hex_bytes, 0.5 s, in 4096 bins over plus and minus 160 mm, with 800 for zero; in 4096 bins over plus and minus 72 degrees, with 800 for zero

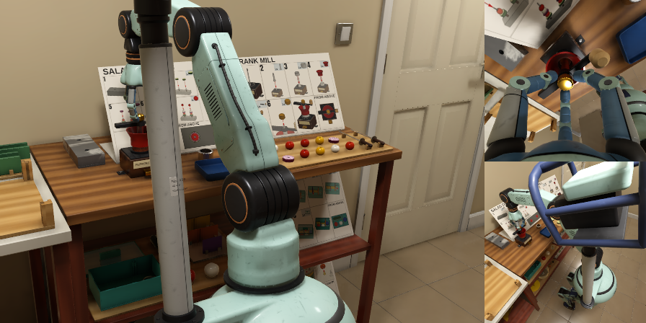R -275 432 1429, 1 100 1, 73 0 -68, 30, tips 0 -23 146, 20 11 147, -20 11 147. Base. Camera 600, 1 37 93, 100 -4 0

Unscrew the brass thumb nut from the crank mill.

8008008008008007F2F4A8008957CF74F79C7AF8B379F7B1800800800
